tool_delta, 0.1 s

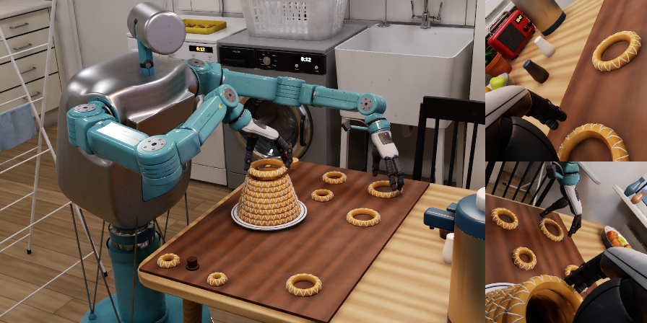R 26 718 1685, 3 100 0, 100 -3 8, 92, tips 15 -6 125, 21 100 126, 4 101 125. L 368 833 1796, 1 100 -3, -34 3 94, 96, tips 15 11 123, 21 -105 124, 4 -105 126. Base. Camera 881, -2 39 92, 100 5 0

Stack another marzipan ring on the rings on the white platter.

R500500503500500500485t500517503i499488502m500495501 L500500506499500499500t500500499i500501500m500500500 B500500500
